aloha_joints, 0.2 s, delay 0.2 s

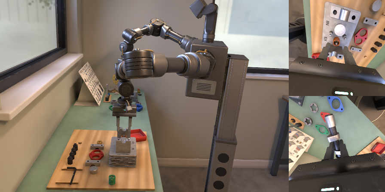R joints 114 21 -118 91 -71 21 -87, 569 -202 1127, 0 0 -100, -90 43 0, 18. L joints 102 58 -117 127 -73 -5 83, 396 370 1012, 0 0 -100, 96 28 0, 42. Torso joints 851. Base. Camera 80 1431 1533, 20 -93 -30, -97 -22 6
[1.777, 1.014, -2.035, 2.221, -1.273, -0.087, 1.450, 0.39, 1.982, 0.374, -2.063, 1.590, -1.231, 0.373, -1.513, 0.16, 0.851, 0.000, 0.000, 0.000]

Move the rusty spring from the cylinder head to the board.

[1.771, 1.014, -2.075, 2.218, -1.239, -0.113, 1.440, 0.39, 1.992, 0.377, -2.057, 1.599, -1.234, 0.376, -1.507, 0.07, 0.849, 0.000, 0.000, 0.000]
